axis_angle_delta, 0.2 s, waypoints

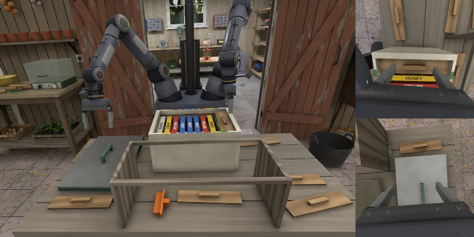R 488 -434 253, 31 1 -95, 0 -100 -1, 104. L 375 174 278, 0 7 -100, 100 -5 0, 92. Base. Camera 1251 -23 639, -90 -6 -43, -4 100 -5

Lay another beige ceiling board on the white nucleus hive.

right position: 3.8 -1.2 -4.1; rotation: -0.26 -0.95 0.17 1.9; gripper: 10.6
left position: 0.3 1.6 2.0; rotation: 0.20 -0.03 -0.98 6.0
base: 0.0 0.0 0.0
